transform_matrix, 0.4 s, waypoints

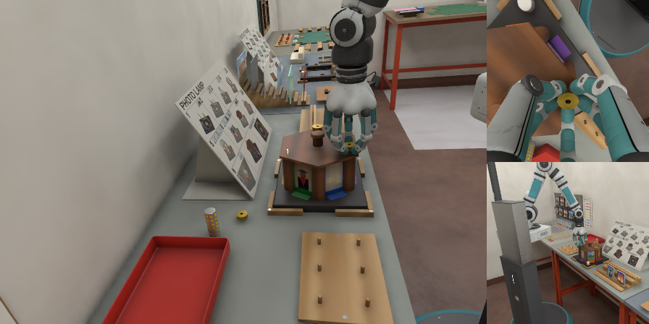R 316 -253 137, 0 1 -100, 35 94 1, 20, tips 0 -17 146, 18 -6 146, 11 14 146, -11 14 146, -17 -6 147. Base. Camera 617 399 502, -8 -87 -48, -98 16 -12
matrix: -0.936 0.353 0.000 0.316 0.353 0.936 0.006 -0.253 0.002 0.005 -1.000 0.137; gripper: 0.020; thumb: 0.000 -0.017 0.146; index: 0.018 -0.006 0.146; middle: 0.011 0.014 0.146; ring: -0.011 0.014 0.146; little: -0.017 -0.006 0.147
base: 0.000 0.000 0.000

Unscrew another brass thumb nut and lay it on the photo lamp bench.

matrix: -0.890 -0.455 -0.005 0.316 -0.455 0.890 0.003 -0.253 0.004 0.005 -1.000 0.140; gripper: 0.005; thumb: 0.000 -0.005 0.139; index: 0.001 -0.003 0.137; middle: 0.000 0.002 0.137; ring: -0.001 0.001 0.137; little: 0.001 -0.001 0.136
